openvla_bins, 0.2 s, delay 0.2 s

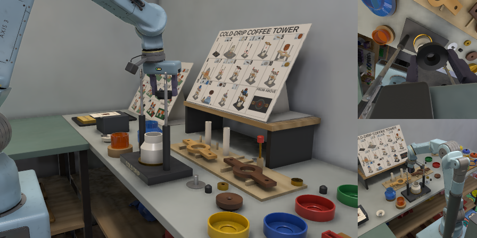R -66 -84 941, 6 94 35, 92 9 -39, 53. Camera 1146, 0 -98 -21

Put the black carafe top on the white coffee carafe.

118 154 127 128 116 125 169
